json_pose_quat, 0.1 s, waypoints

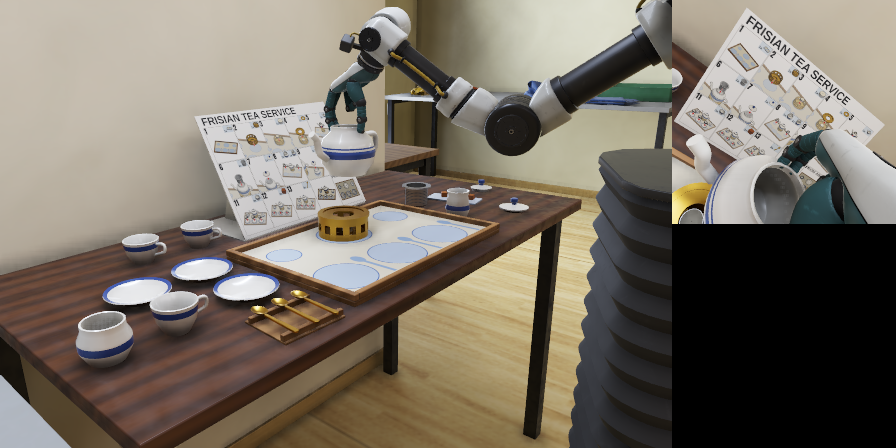R 627 -359 242, 0 0 -100, 87 -50 0, 63, tips 16 7 125, 24 85 125, 6 85 125, -10 43 56, -22 42 51. Base. Camera 334 823 396, 25 -92 -30, -97 -26 -2
{"arm": {"position": [0.627, -0.359, 0.242], "rotation": [0.000, -0.865, -0.501, 0.000], "gripper": 0.063, "thumb": [0.016, 0.007, 0.125], "index": [0.024, 0.085, 0.125], "middle": [0.006, 0.085, 0.125], "ring": [-0.010, 0.043, 0.056], "little": [-0.022, 0.042, 0.051]}, "base": [0.000, 0.000, 0.000]}

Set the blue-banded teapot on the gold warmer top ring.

{"arm": {"position": [0.627, -0.362, 0.243], "rotation": [0.002, -0.865, -0.502, 0.001], "gripper": 0.048, "thumb": [0.018, 0.044, 0.118], "index": [0.022, 0.065, 0.123], "middle": [0.006, 0.066, 0.121], "little": [-0.021, 0.041, 0.051]}, "base": [-0.012, 0.022, 0.036]}
